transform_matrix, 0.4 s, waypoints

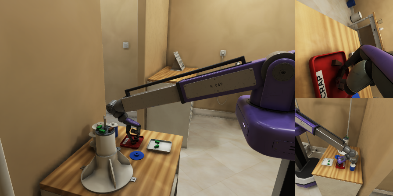R 639 -178 20, -22 32 -92, -82 -57 0, 4, tips 15 30 122, 15 66 123, 7 32 70, -8 28 64, -17 31 56. Camera 304 723 584, 27 -91 -30, -96 -29 2
matrix: 0.524 -0.822 -0.223 0.639 -0.756 -0.570 0.322 -0.178 -0.391 0.000 -0.920 0.020; gripper: 0.004; thumb: 0.015 0.030 0.122; index: 0.015 0.066 0.123; middle: 0.007 0.032 0.070; ring: -0.008 0.028 0.064; little: -0.017 0.031 0.056

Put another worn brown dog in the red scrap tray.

matrix: 0.525 -0.822 -0.222 0.638 -0.756 -0.570 0.322 -0.177 -0.391 -0.001 -0.920 0.020; gripper: 0.006; thumb: 0.015 0.029 0.122; index: 0.015 0.067 0.123; middle: 0.007 0.032 0.069; ring: -0.009 0.028 0.064; little: -0.016 0.031 0.057
